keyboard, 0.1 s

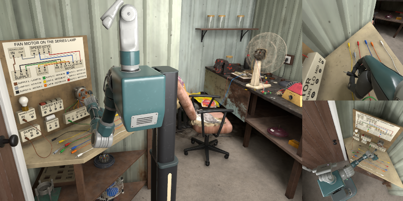R -388 651 1392, -49 78 39, 82 25 52, 1, tips 17 35 106, 19 56 108, 6 45 63, -10 43 56, -22 42 51. Base. Camera 1520, 0 35 94, 100 0 0

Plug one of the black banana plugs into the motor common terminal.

> a15 r1 s19 k1 q2 j1 x1 thumb 1 1 -1 index 1 -1 -1
